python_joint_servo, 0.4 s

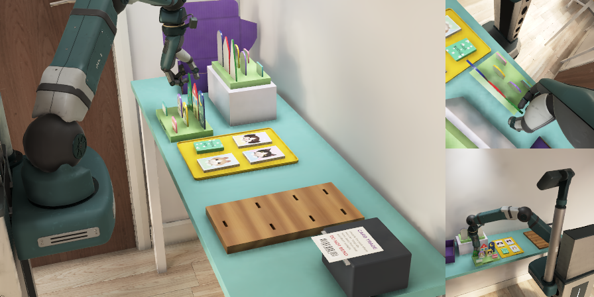R joints -55 43 67 70 -127, 440 481 105, 60 2 -80, -80 -3 -60, 5, tips 15 31 125, 18 59 108, 6 44 74. Torso joints 478. Base. Camera 85 -1108 714, 24 86 -45, 96 -28 -4
arm.servo_j([-0.960, 0.747, 1.169, 1.229, -2.218])
arm.gripper.move(0.005)
arm.move_thumb(0.015, 0.031, 0.125)
arm.move_index(0.018, 0.059, 0.108)
arm.move_middle(0.006, 0.044, 0.074)
torso.move(0.478)
base.move(0.000, 0.000, 0.000)

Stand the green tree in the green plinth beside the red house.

arm.servo_j([-0.966, 0.736, 1.174, 1.235, -2.213])
